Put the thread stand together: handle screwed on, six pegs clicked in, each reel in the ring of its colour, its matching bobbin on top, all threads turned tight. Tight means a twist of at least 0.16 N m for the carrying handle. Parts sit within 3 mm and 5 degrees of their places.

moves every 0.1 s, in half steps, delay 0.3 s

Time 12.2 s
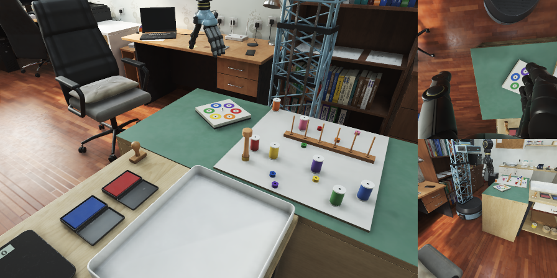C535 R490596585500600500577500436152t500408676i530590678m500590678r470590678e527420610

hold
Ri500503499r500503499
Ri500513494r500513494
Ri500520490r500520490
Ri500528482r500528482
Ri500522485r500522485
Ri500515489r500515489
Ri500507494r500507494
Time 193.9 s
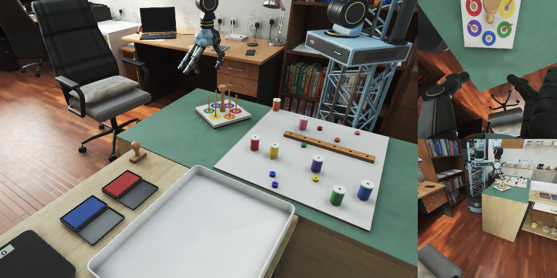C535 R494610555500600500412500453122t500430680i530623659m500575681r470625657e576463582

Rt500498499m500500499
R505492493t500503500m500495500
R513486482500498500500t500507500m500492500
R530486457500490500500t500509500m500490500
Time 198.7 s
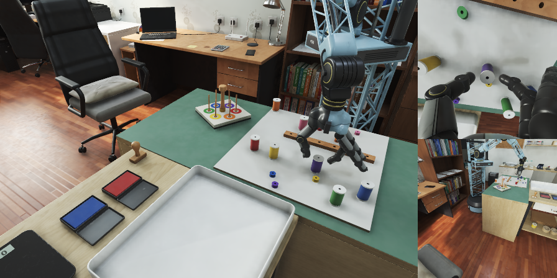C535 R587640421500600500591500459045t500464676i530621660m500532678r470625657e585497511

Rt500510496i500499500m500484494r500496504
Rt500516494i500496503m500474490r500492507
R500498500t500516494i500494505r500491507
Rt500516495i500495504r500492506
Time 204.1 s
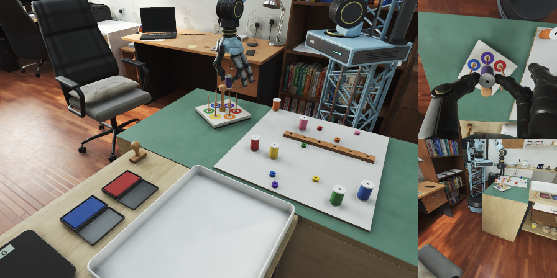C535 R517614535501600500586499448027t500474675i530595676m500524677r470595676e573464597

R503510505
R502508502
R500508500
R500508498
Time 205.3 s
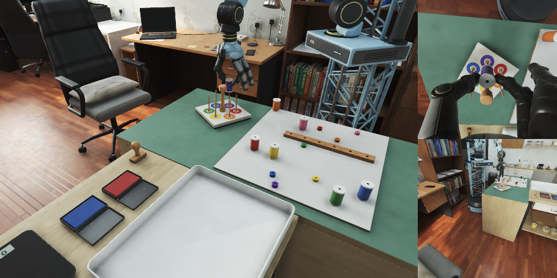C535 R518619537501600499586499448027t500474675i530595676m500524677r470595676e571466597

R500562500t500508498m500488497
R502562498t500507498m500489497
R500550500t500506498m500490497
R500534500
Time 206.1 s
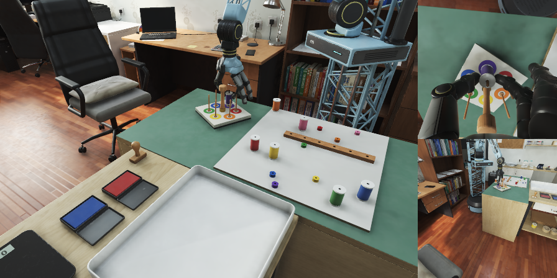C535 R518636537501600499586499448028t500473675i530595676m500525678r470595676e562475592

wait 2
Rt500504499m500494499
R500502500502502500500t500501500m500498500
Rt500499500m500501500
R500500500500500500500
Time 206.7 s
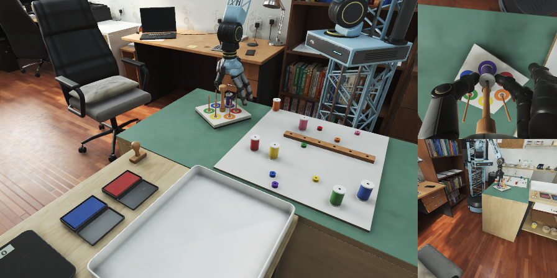C535 R518637537501600499586499448029t500473676i530595676m500525678r470595676e562476592

Rt500499500
R500496500t500499500m500501500
R502484500t500496500m500503500
R500468500t500492500i500510495m500508500r500510495
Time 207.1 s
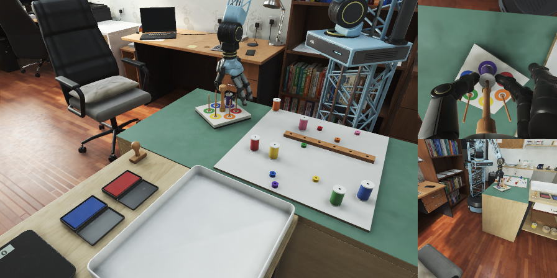C535 R518637537501600500585499448032t500471676i530595676m500526678r470595676e562476592

R500440498t500490500i500517491m500510500r500519489
R502414490t500488500i500517490m500512500r500520488
R507398471500504500500i500516489m500509500r500519487
R514400446500512500500t500494500i500514490m500506500r500513490
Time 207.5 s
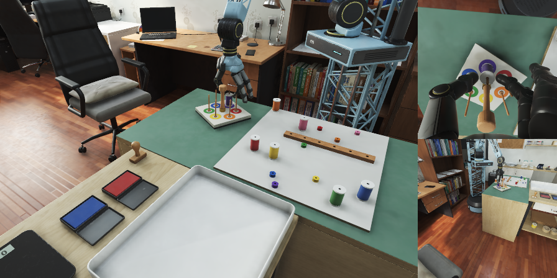C535 R518632537501600500585499448041t500467676i530599674m500531678r470599674e564474593

R519428416500522500500i500511491
R525460395500532500500t500498500i500507494r500505496
R527492381502540498500
R527512379502546498500i500502498
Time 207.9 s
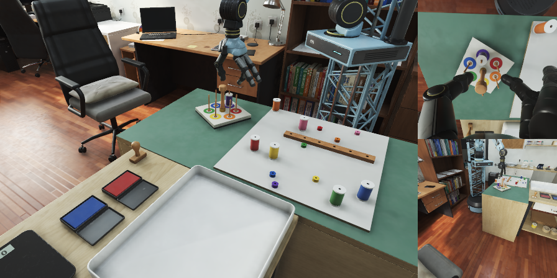C535 R521611526500600499580500441061t500457676i530621660m500541678r470622659e575462591

R529526381500548500500
R529532383500550502500
R529532383500552502500
R529534383500550500500
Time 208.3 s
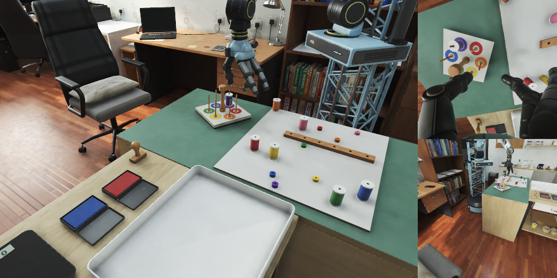C535 R527612501501600500557500418062t500456676i530624657m500541678r470624657e575465571

R526534385500546502500
R528536387500544502500
R527536391498538502500
R523538403498530502500
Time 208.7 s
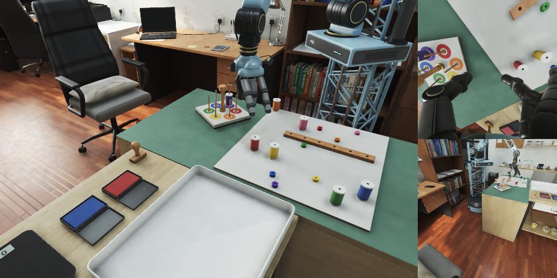C535 R533619476501600501523501403062t500456676i530624657m500541678r470624657e576472550

R517538426498518502500
R513538449498510502500
R504532476
R499524494
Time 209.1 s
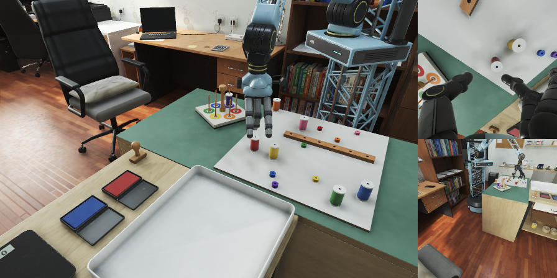C535 R538626457500600501501501400062t500456676i530624657m500541678r470624657e578479536

R500512502
R502504502500500500500
hold
hold
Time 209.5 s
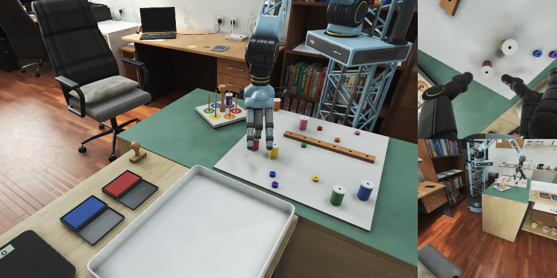C535 R539632452500600500498500400062t500456676i530624657m500541678r470624657e577485529

hold
hold
hold
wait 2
R500510500t500503500m500497500
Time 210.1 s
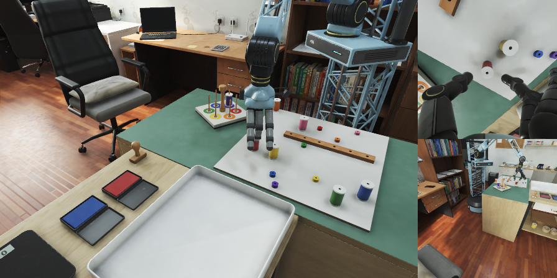C535 R539632452500600500498500400062t500456676i530624657m500541678r470624657e577485529

R500522500t500507500m500493500e488516498
R500534500t500510500m500490500
R500538502t500512500m500488500
R502532502t500512500m500488500
R500518500t500512500m500488500
R500508500t500503499i500500501m500496499
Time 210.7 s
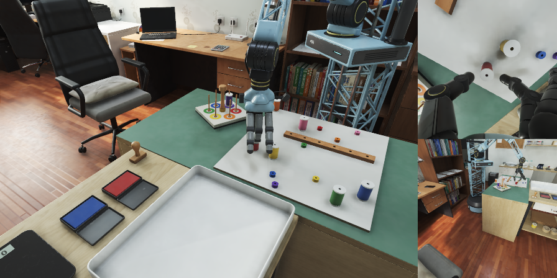C535 R539638452500600500498500400049t500463676i530624657m500534678r470624657e575490528

Rt500508498i500497503m500488496r500495504
Rt500513495i500493506m500480492r500493506
Rt500517494i500493506m500475490r500492506
Ri500492506r500492506
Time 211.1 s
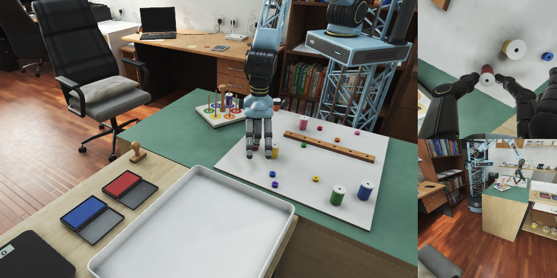C535 R539641452500600500498500400030t500472676i530625657m500525678r470624657e574491527

Ri500492506r500492506
Rt500516495i500492506r500492505
Ri500492505r500492505
Ri500492505r500492505
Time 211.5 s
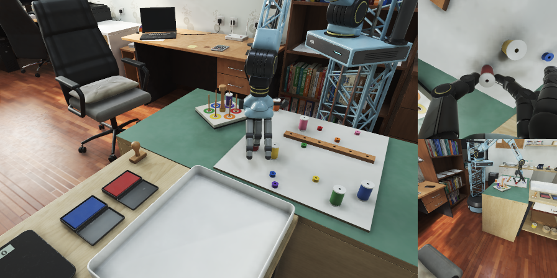C535 R539641452500600500498500400027t500473675i530616664m500523677r470615664e574491527

Ri500492505r500492505
R500496502i500492505r500492505
R499484504i500492504r500491504
R498466512
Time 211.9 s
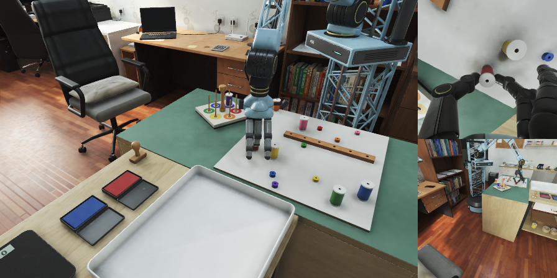C535 R539641452500600500498500400026t500474675i530607670m500523677r470606670e574491527

R490450545r500495502
R480442580i500496501
R473442607
R471446617
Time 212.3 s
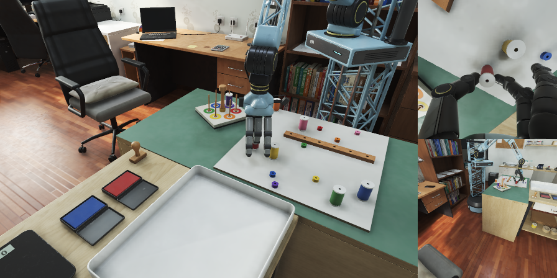C535 R539637454500600500498500400026t500474675i530598675m500523677r470596675e575486531

R471450621
R472452625
R470454625
R470456625500502498500
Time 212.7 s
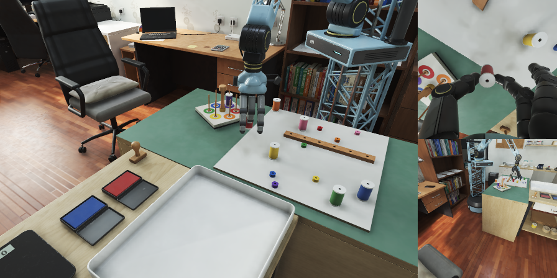C535 R533625477499600500498500400026t500474675i530594676m500523677r470595676e577472549

R471460621
R472464615
R477476595
R483488576
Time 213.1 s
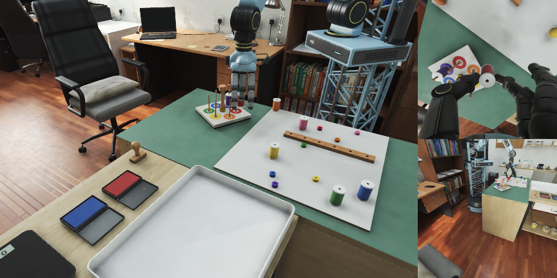C535 R527615503500600499498499400026t500474675i530594676m500523677r470595676e580462567

R488504547
R495514519
R499514504
hold
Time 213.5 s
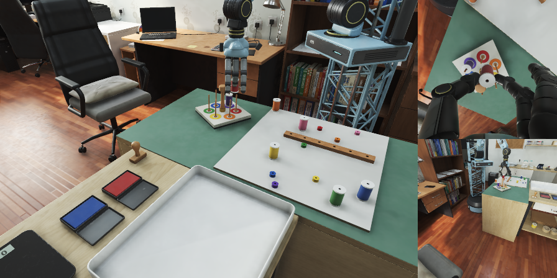C535 R522611522500600499498499400026t500474675i530594676m500523677r470595676e581459577

hold
R500498500
hold
hold
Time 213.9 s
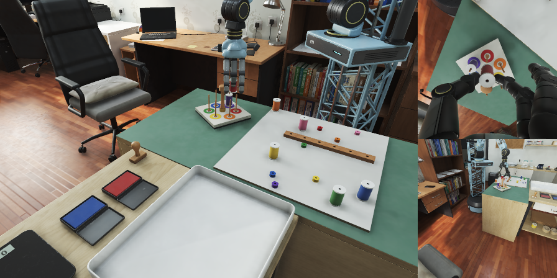C535 R522613523500600500498500400026t500474675i530594676m500523677r470595676e580460577

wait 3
R502500500
R506502501
R508504501498500500500
R508504503
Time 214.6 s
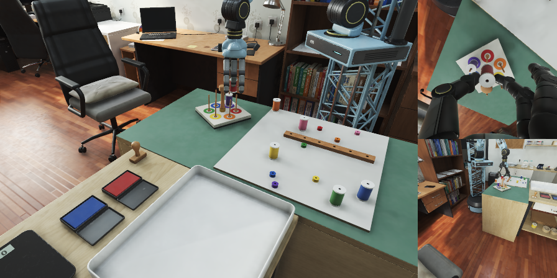C535 R522613523500600500498500400026t500474675i530594676m500523677r470595676e580460577

R508504503498500502500
R510504502496500501500
R510504502
R508506503
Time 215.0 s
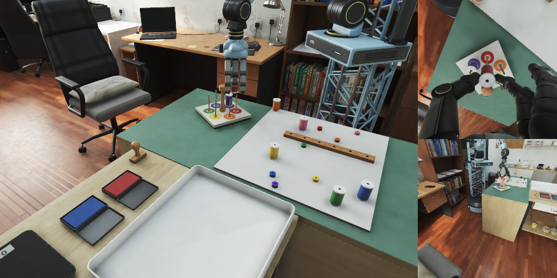C535 R523614524500600499498499400026t500474675i530594676m500523677r470595676e581459577

R506508503
R506508501
R504508501
R502508500
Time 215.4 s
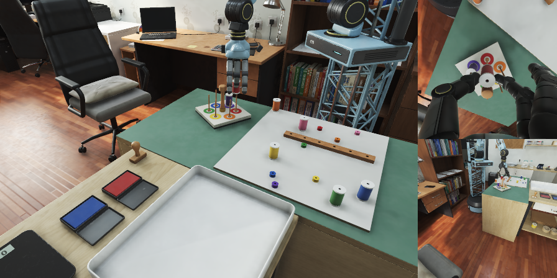C535 R525615524500600497498497400026t500474675i530594676m500523677r470595676e581459578

R500508500
R500508500
R500506500
R500506500
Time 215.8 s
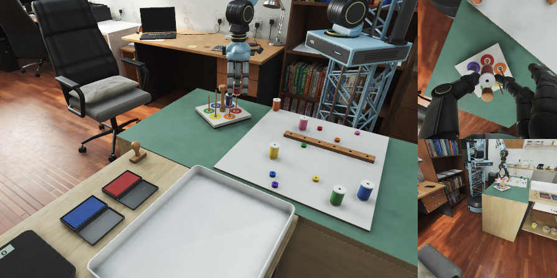C535 R526617524500600497498497400026t500474675i530594676m500523677r470595676e580459578

R500504500
hold
hold
R500512498t500514495m500478492
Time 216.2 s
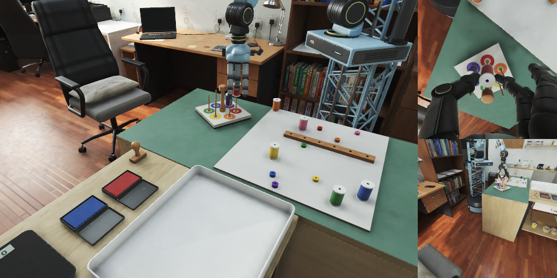C535 R526618524500600497498497400026t500474675i530594676m500523677r470595676e579460577

R500530498t500511496m500482494
R500550498502500500500t500509497m500485495
R500562498504500501500t500508498m500487496
R500560498t500507498m500489497
R500552498502500500500t500506498m500490497
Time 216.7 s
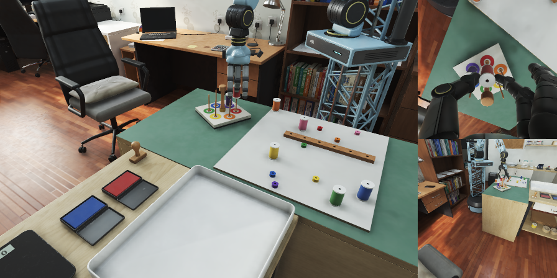C535 R526623523500600497498497400027t500474675i530594676m500524677r470595676e576463575

R500534498
R500520498m500491497
R500510500t500506499
Rm500492498
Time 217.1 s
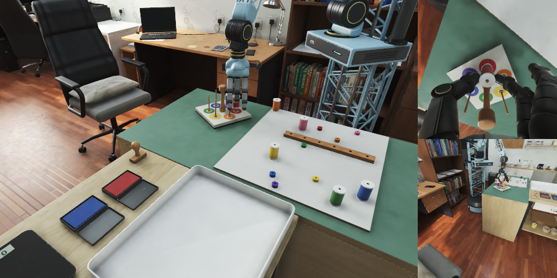C535 R526635523500600499497499400028t500473675i530594676m500524678r470595676e571470569

Rt500505499
hold
Rt500504499m500494498
Rt500501500m500498500
